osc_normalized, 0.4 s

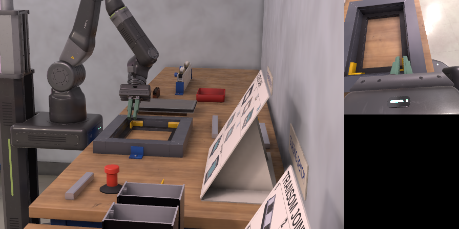R 351 -147 56, 1 -67 -75, -100 -1 0, 9. Base. Camera 731 -1943 495, -13 96 -23, 99 13 1

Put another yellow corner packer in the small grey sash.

[0.122, 0.001, -0.056, 0.011, 0.010, 0.000, 0.82, 0.000, 0.000, 0.000]
